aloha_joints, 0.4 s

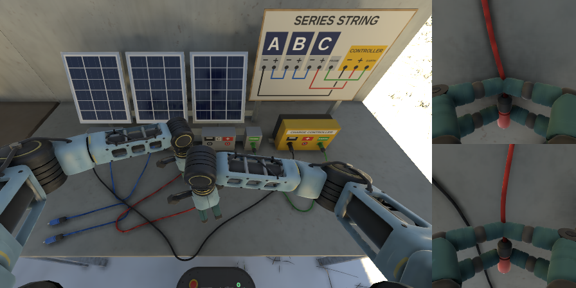R joints 56 13 -80 110 58 -102 70, 323 32 930, 0 0 -100, 93 36 0, 0, tips 19 -4 106, 19 5 106, -19 12 108, -19 -12 107. L joints 71 32 -92 94 72 -80 -91, 459 102 884, 0 0 -100, 91 42 0, 0, tips 19 4 106, 19 -6 106, -19 -12 107, -19 13 107. Torso joints 766. Base. Head 0 51. Camera 131 1 1460, 63 0 -78, 0 -100 0
[1.231, 0.557, -1.602, 1.645, 1.262, -1.388, -1.592, 0.00, 0.019, 0.004, 0.106, 0.019, -0.006, 0.106, -0.019, -0.012, 0.107, -0.019, 0.013, 0.107, 0.969, 0.223, -1.394, 1.916, 1.018, -1.778, 1.213, 0.00, 0.019, -0.004, 0.106, 0.019, 0.005, 0.106, -0.019, 0.012, 0.108, -0.019, -0.012, 0.107, 0.766, 0.000, 0.000, 0.000, 0.001, 0.885]

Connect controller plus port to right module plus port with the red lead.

[1.273, 0.575, -1.566, 1.691, 1.303, -1.449, -1.582, 0.00, 0.019, -0.010, 0.091, 0.019, 0.016, 0.081, -0.019, 0.012, 0.081, -0.019, -0.011, 0.081, 0.969, 0.223, -1.394, 1.915, 1.018, -1.778, 1.213, 0.00, 0.019, 0.010, 0.091, 0.019, -0.016, 0.081, -0.019, -0.012, 0.080, -0.019, 0.012, 0.081, 0.766, 0.000, 0.000, 0.000, 0.001, 0.885]
